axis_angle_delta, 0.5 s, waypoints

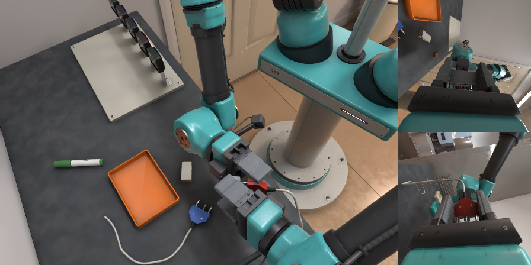R 607 72 193, 11 98 19, -8 -18 98, 47. L 666 41 193, -10 -98 -18, -9 -17 98, 50. Camera 810 152 720, -34 -39 -86, -67 74 -7

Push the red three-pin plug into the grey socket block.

right position: 0.8 -1.3 -0.2; rotation: 0.51 0.17 -0.84 0.4; gripper: 3.7
left position: 0.0 0.2 0.1; rotation: 0.59 0.34 -0.73 0.3; gripper: 4.0
